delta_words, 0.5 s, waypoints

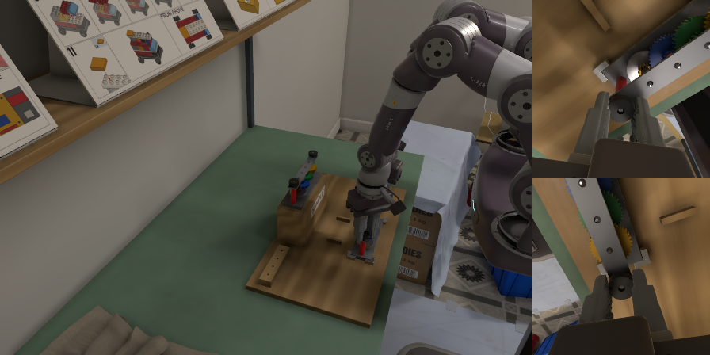R 300 693 970, 0 100 -1, -85 0 53, 23. L 238 693 826, 0 100 0, 95 0 31, 24. Base. Camera 789, 0 54 84, 100 1 0

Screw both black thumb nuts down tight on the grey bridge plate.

R left 1 cw 64 close 23 L right 1 cw 64 close 24 B500500500
